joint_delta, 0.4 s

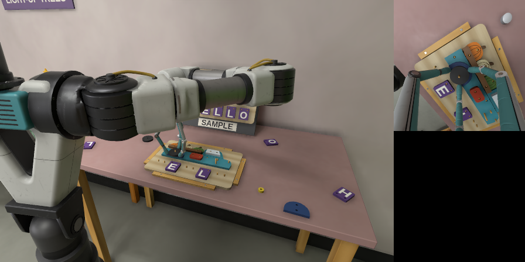R joints 96 61 -98 118 -94 83 -50, 422 -214 41, 0 0 -100, 30 -95 0, 51, tips 0 -32 199, 28 16 199, -27 16 199. Torso joints 293. Base. Camera -341 -427 546, 87 14 -47, 15 -99 -1

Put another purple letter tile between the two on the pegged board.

R522473520498530529508508t500497500i503502500m496502500 B500500500
